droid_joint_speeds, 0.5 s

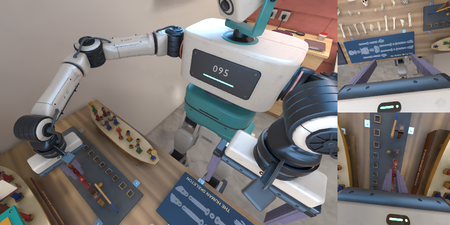R joints 91 35 -102 68 -85 79 -56, 574 -260 73, 0 0 -100, 100 -1 0, 13. L joints 106 48 -82 117 -70 103 -108, 371 190 266, 0 0 -100, 0 -100 0, 128. Torso joints 329. Base. Camera 560 134 644, -55 -42 -72, -63 78 3

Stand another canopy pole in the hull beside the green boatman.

[0.36, 0.42, 0.07, 1.04, 0.08, 0.27, 0.61, 1.00, 0.00, 0.00, 0.00, 0.00, 0.00, 0.00, 0.00, 0.00, 0.001, 0.000, 0.000, 0.000]
